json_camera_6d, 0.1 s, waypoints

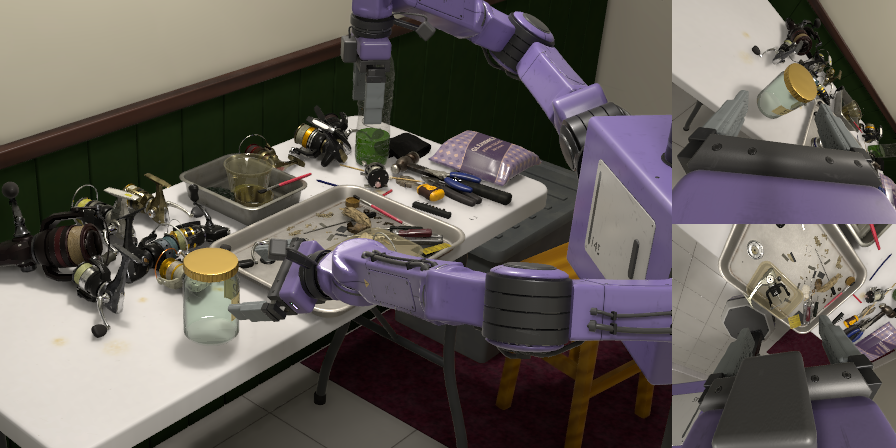R 51 -197 1848, -4 88 47, -15 -47 87, 94. L -121 85 1641, -74 10 66, 34 -80 50, 94. Camera 998, 4 -88 -47
{"right": {"position": [0.051, -0.197, 1.848], "rotation": [-0.987, 0.034, -0.156, -0.154, -0.471, 0.869], "gripper": 0.094}, "left": {"position": [-0.121, 0.085, 1.641], "rotation": [-0.577, -0.595, -0.559, 0.339, -0.797, 0.499], "gripper": 0.094}}

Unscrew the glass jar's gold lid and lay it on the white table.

{"right": {"position": [0.051, -0.197, 1.848], "rotation": [-0.987, 0.034, -0.156, -0.153, -0.470, 0.869], "gripper": 0.094}, "left": {"position": [-0.134, 0.091, 1.689], "rotation": [-0.207, -0.909, -0.362, 0.585, -0.412, 0.699], "gripper": 0.094}}
